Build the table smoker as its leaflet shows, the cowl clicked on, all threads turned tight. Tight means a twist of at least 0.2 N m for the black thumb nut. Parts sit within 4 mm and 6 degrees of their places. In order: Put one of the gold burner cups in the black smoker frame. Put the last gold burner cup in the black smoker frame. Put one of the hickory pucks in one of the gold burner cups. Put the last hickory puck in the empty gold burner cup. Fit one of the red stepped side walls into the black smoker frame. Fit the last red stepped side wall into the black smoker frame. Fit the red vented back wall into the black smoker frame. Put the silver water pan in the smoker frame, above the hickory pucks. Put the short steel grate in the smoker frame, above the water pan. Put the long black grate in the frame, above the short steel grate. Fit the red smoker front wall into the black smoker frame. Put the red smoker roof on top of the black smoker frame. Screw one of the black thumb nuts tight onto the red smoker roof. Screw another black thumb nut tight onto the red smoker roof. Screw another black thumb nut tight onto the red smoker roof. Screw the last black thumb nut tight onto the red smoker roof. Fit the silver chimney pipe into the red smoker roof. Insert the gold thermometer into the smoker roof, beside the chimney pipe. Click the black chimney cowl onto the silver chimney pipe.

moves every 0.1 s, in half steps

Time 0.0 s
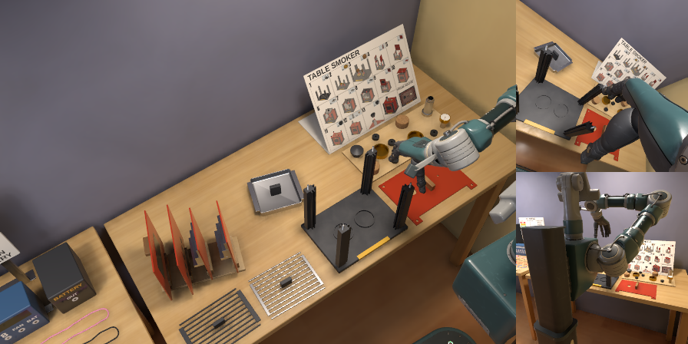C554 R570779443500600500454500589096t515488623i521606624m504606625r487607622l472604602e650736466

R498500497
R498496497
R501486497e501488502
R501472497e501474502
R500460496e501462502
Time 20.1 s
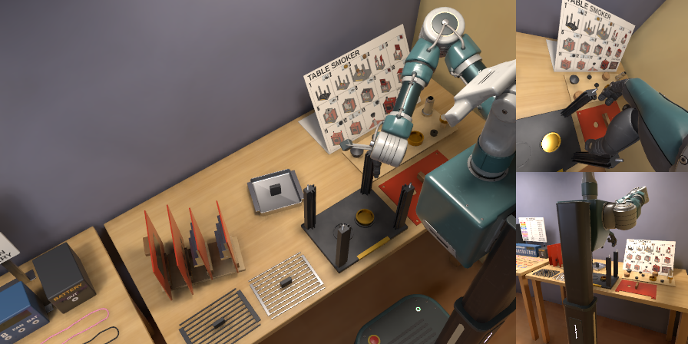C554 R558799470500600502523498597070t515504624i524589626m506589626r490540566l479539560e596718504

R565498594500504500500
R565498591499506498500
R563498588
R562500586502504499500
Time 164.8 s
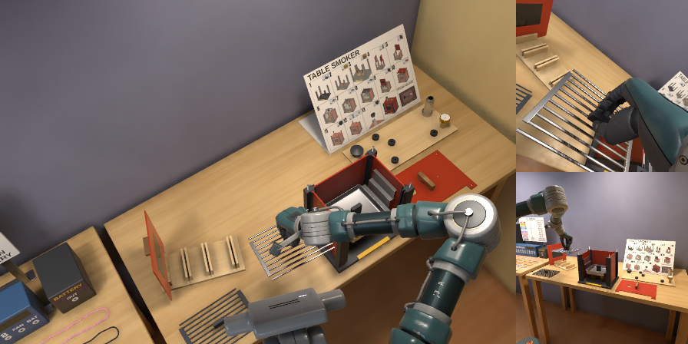C554 R495804415500600499450500587005t515536623i520556625m505556624r491540558l480538554e582728373

R565436554
R572452561
R577470565
R580480566500498500500
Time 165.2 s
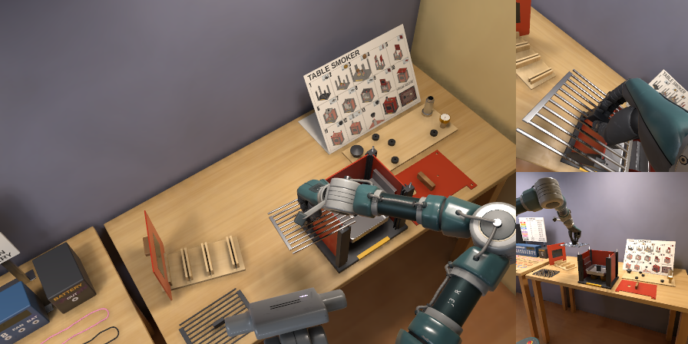C554 R510794428499600499450500586005t515536623i520556625m505556624r491540558l480538554e591724365

R581490567
R581496567e519516488
R580502566
R580504566500498500500
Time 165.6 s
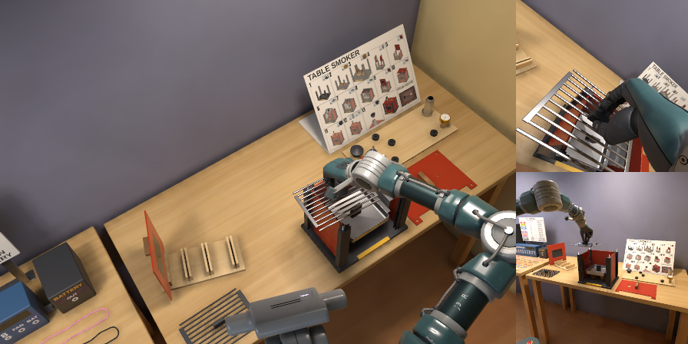C554 R528793442499600499449501586005t515536623i520556625m505556624r491540558l480538554e595728362

R578510564
R574520560
R553536542
R528546522e494530513
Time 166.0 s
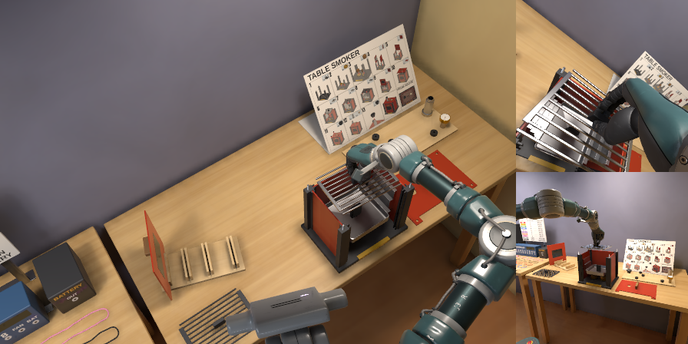C554 R543798454499600498448501585005t515536623i520556625m505556624r491540558l480538554e595735364

R509544506e493518511
R499530498
R495514496
hold
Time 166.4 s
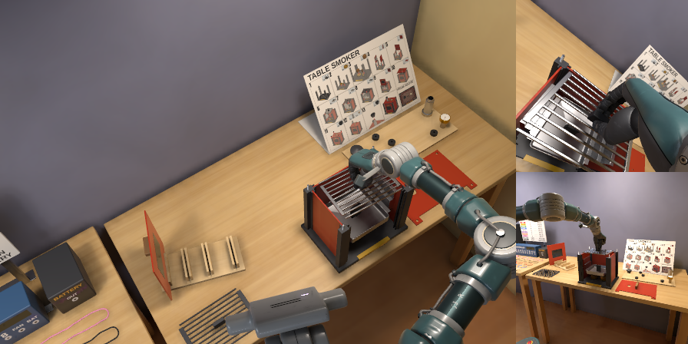C554 R544806455499600498448501585005t515536623i520556625m505556624r491540558l480538554e595738365

hold
hold
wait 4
R494498499501490502500
R493502500504484502500
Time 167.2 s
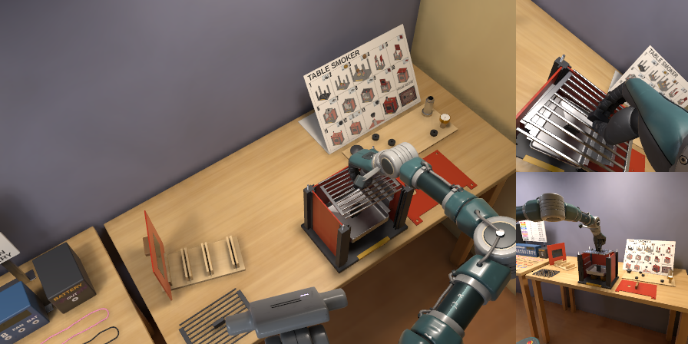C554 R544806455499600499446500584005t515536623i520557625m505555624r491540558l480538554e594738365

R494514499504488502500
R498526497501494502500
R498534497
R498540497
